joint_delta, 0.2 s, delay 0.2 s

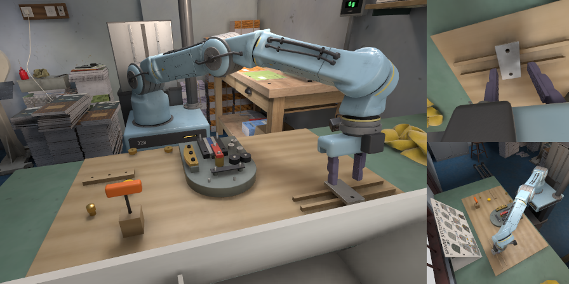R joints -33 71 5 30 -36 84 13, 687 410 63, 18 0 -98, 0 -100 0, 47. Torso joints 507. Camera 1021 46 349, -88 19 -44, 23 97 -4

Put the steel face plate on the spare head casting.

R501508502513507474515500
